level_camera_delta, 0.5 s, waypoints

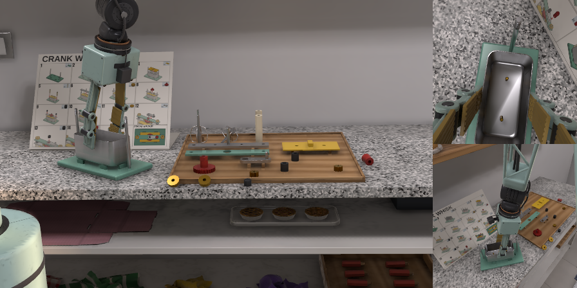R -311 401 1549, -21 96 17, 63 0 78, 73. Base. Camera 492, -1 27 96, 100 3 0

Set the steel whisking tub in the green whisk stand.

R500506500500500500491 B500500500
